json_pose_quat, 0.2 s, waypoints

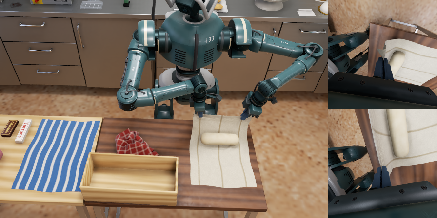R 271 30 120, -9 14 -99, 99 -10 -10, 2. L 296 229 120, -14 -26 -96, 99 -11 -11, 2. Base. Camera 1245 -200 1171, -69 4 -72, 5 100 1
{"right": {"position": [0.271, 0.030, 0.120], "rotation": [0.083, -0.743, -0.664, -0.014], "gripper": 0.002}, "left": {"position": [0.296, 0.229, 0.120], "rotation": [0.049, 0.733, 0.665, -0.138], "gripper": 0.002}, "base": [0.000, 0.000, 0.000]}

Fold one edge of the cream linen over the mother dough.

{"right": {"position": [0.308, 0.025, 0.117], "rotation": [0.069, -0.743, -0.666, -0.026], "gripper": 0.000}, "left": {"position": [0.332, 0.225, 0.117], "rotation": [0.063, 0.735, 0.663, -0.126], "gripper": 0.004}}
